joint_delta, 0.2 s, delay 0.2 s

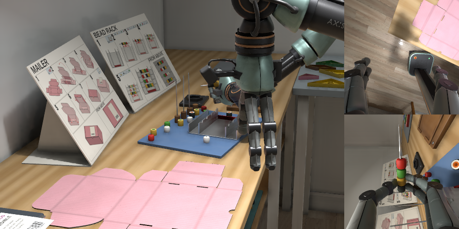R joints -10 3 63 -89 -75 -56, 324 -494 117, 21 -97 -11, -8 10 -99, 12, tips 0 -15 145, 12 14 146, -12 14 147. L joints -1 36 115 38 -109 105, 396 364 262, 0 0 -100, 0 -100 0, 126, tips 0 75 145, 12 -74 147, -12 -74 147. Torso joints 931. Base. Camera 586 1206 599, -7 -95 -32, -100 8 -2

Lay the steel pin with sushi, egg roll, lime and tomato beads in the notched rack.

R577506595831327405488t500508497i500495498m500492497 L499501501501500501500 B500500500
